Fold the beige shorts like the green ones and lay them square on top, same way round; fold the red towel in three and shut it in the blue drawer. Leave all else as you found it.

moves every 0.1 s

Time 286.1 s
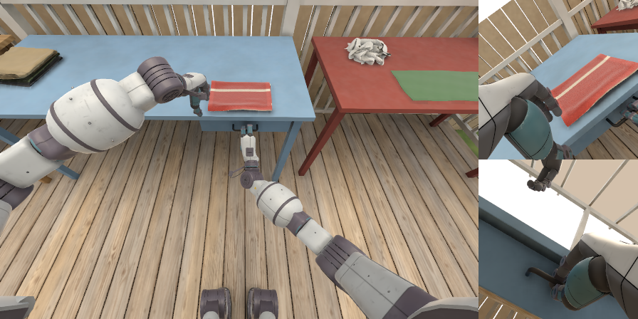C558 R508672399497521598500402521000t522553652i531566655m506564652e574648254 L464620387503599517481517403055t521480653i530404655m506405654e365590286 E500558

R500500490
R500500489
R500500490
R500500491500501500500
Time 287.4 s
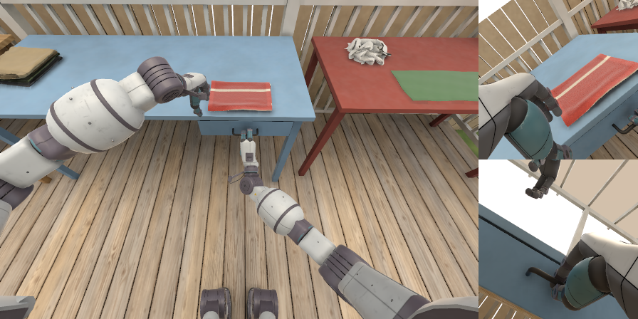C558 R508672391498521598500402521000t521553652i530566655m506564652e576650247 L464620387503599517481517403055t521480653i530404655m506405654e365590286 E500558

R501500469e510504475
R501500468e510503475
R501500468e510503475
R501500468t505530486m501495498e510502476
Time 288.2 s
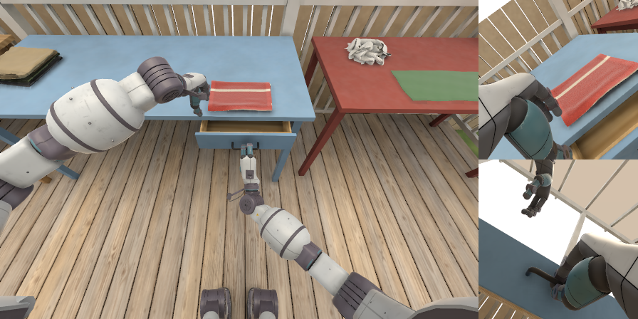C558 R507672369498521598500402521000t522553652i530567655m507564653e582652230 L464620387503599517481517403055t521480653i530404655m506405654e365590286 E500558

R500500468i499471486e509500477
R500501468e509500477
R500501468e509499477
R500501469e508498478
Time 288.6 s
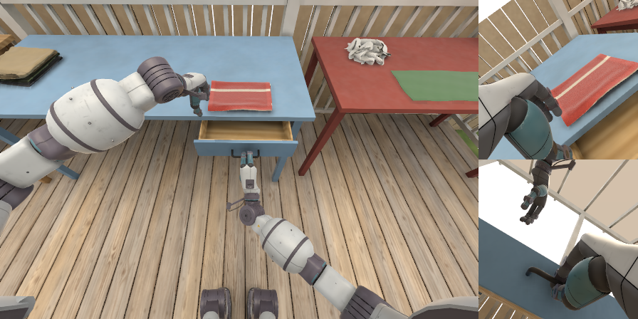C558 R507672359498521598500402521000t521553652i529567655m507564653e584652222 L464620387503599517481517403055t521480653i530404655m506405654e365590287 E500558

R500501471e508498480
R501501476e507498484
R501501482e506498488
R501501488e504499492
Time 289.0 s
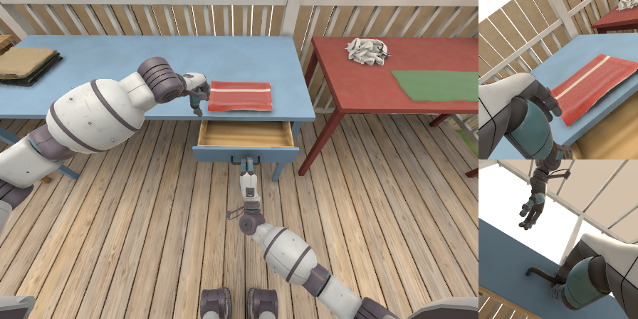C558 R507672351498521598500402521000t521553652i529567655m507564653e586652216 L464620387503599517481517403055t521480653i530404655m506405654e365590287 E500558

Re502499495
hold
hold
R501501490
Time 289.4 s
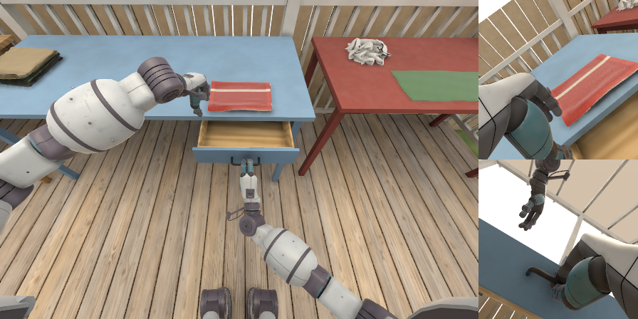C558 R507672350498521598500402521000t521554652i529567655m507564653e586652216 L464620387503599517481517403055t521480653i530404655m506405654e365590287 E500558

R501500485
R500500482
R500501483
R501501487
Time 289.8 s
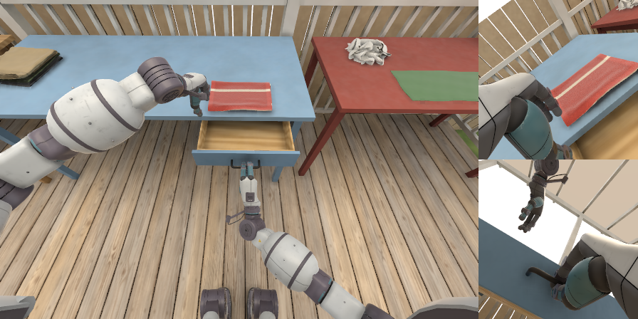C558 R507672346498521598500402521000t521554652i529567655m507564653e587651213 L464620387503599517481517403055t521480653i530404655m506405654e365590287 E500558

hold
hold
hold
R501500490
R500501485
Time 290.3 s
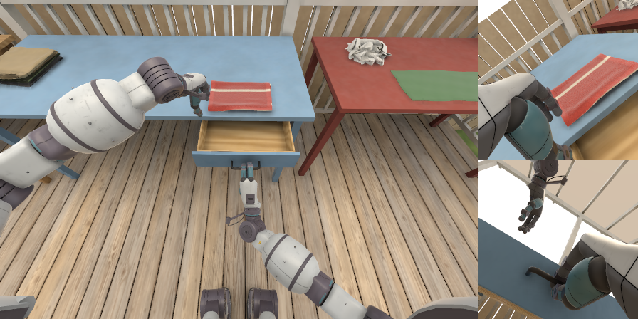C558 R507672344498521598500402521000t521553652i529567655m507564653e588651212 L464620387503599517481517403055t521480653i530404655m506405654e365590287 E500558

R500501482
R500501483
R501501487
hold
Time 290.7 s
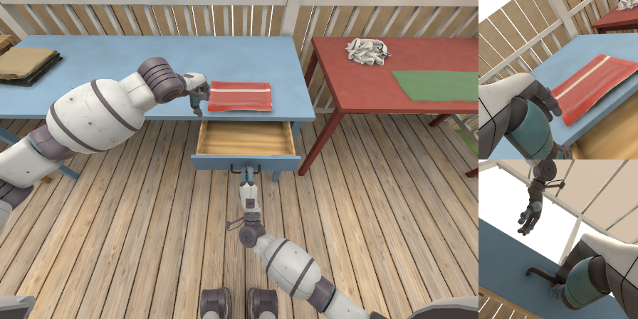C558 R507672340498521598500402521000t521554652i529567655m507564653e589651209 L464620387503599517481517403055t521480653i530404655m506405654e365590287 E500558

hold
hold
R500501490
R500501485
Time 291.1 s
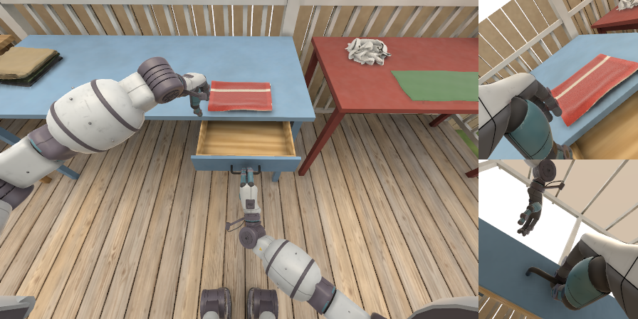C558 R507672339498521598500402521000t521554652i529567655m507564653e589651208 L464620387503599517481517403055t521480653i530404655m506405654e365590286 E500558

R500501482
R500501482
hold
hold
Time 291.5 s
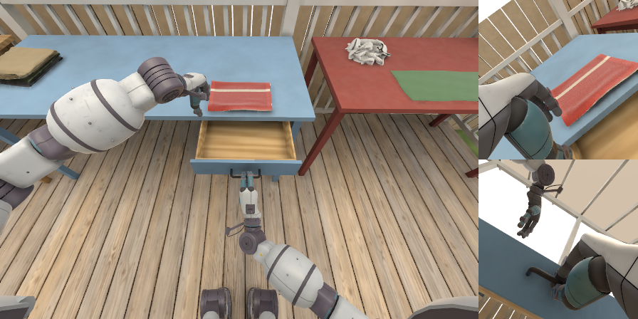C558 R507672335498521598500402521000t521554652i529567655m507564653e590650206 L464620387503599517481517403055t521480653i530404655m506405654e365590287 E500558

R501500495
hold
R500501494
R500501490t506529486i499470485
R500501485500500499500
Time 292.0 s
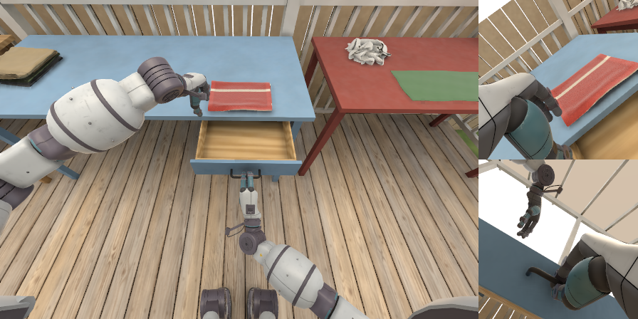C558 R507672334498521598500402521000t521554652i529567655m507564653e590650205 L464620387503599517481517403055t521480653i530404655m506405654e365590287 E500558

R500501482
R500501483
R500501487
hold
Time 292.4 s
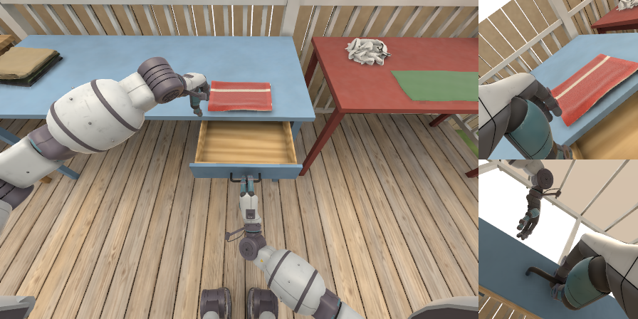C558 R507672330498521598500402521000t522554652i530566655m507564653e591649202 L464620387503599517481517403055t521480653i530404655m506405654e365590287 E500558

hold
hold
R500501490e501499492
R500501485e502498489
R499501482e504497488
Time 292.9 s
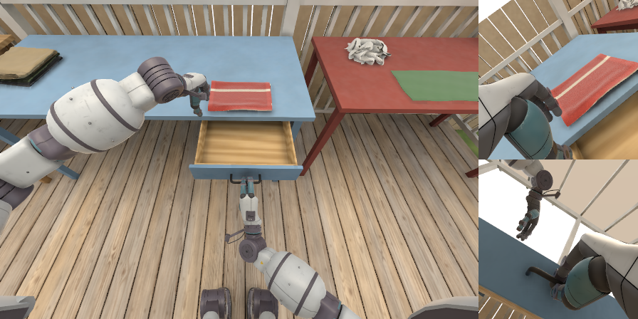C558 R507672328498521598500402521000t522554652i530566655m507564653e591649200 L464620387503599517481517403055t521480653i530404655m506405654e365590286 E500558

R500501483e504497490
R500501487
R500501491
hold
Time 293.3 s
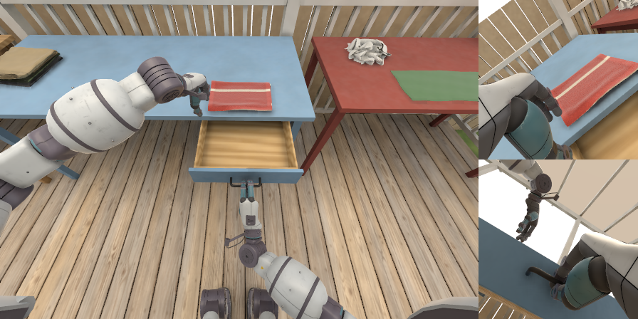C558 R507672325498521598500402521000t522554652i530566655m507564653e592648198 L464620387503599517481517403055t521480653i530404655m506405654e365590287 E500558

hold
R500501490
R499501485
R499501482
R499501482
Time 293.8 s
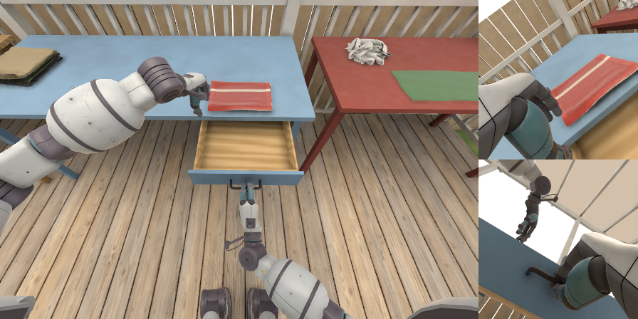C558 R506672322498521598500402521000t522554652i530566655m507564653e592648196 L464620387503599517481517403055t521480653i530404655m506405654e365590287 E500558

R500501486
hold
hold
hold
R499501497t503515494i499484494m500498499
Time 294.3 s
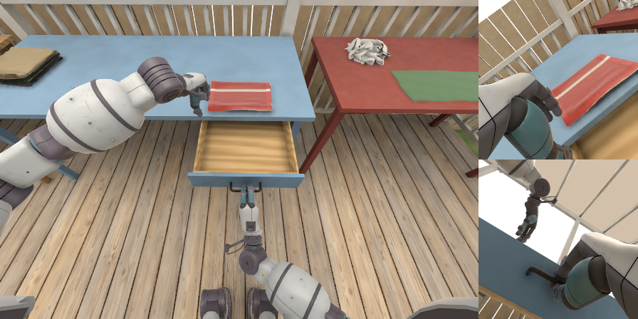C558 R506672319498521598500402521000t522554652i530566655m507564653e593647195 L464620387503599517481517403055t521480653i530404655m506405654e365590287 E500558

R499501499t500499500i500499500m500499500
R500501499i500501500m500501500
hold
Rt500499500i499500499m500501500 L500500500
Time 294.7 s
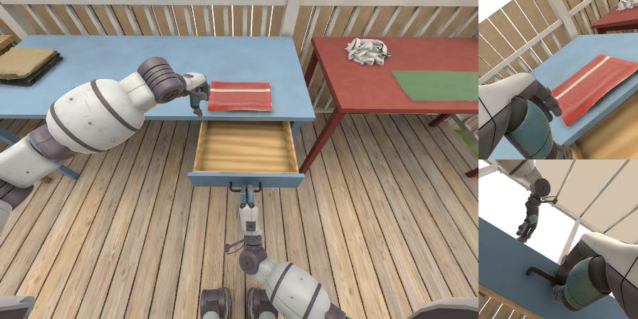C558 R506672320498521598500402521000t522552652i531569656m507566653e593647196 L464620387503599517481517403055t521480653i530404655m506405654e365590287 E500558

Rm500501500
Rt500495500i500503499m500505500
Rt500490501i500510499m500511500
Rt500486501i500513498m500515500
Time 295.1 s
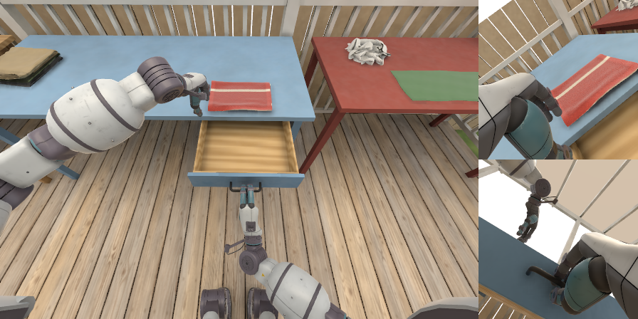C558 R506672319498521598499402521008t522545653i530575655m507573653e593647196 L464620387503599517481517403055t521480653i530404655m506405654e365590287 E500558

R500500499t500485501i499513499m499514501
R500500493t500486500i500510500m499512501
R499500486t500487500i500509501m499510501
R500499481t500488500i500509501m500510500
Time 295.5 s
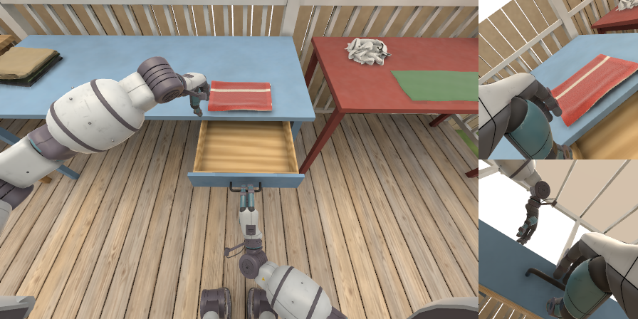C558 R506672316498521598499402521039t522529653i530588654m506588655e594647194 L464620387503599517481517403055t521480653i530404655m506405654e365590287 E500558

R501496482498499500500t500488500i500510500m500511500
R506484487492499499500t500488500i500511500m500511500
R512470494488499499500t500488500i500511500m500512500e519484471
R516459498485499500500t500488500i500511500m500512500
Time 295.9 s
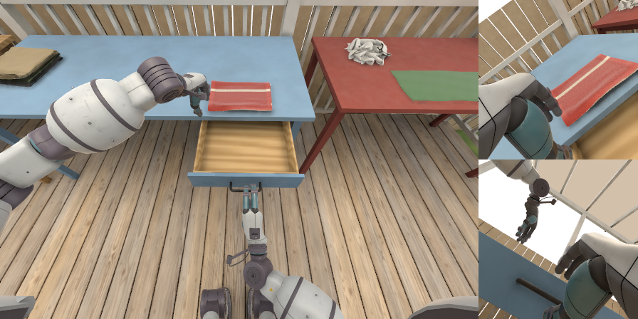C558 R509664311497533594498406533067t521514653i530602655m506602655e599643186 L464620387503599517481517403055t521480653i530404655m506405654e365590287 E500558

R516458499485498500500t500489500i500511500m500511500
R510471499491498500500
R504488499497499500500m500503500
hold
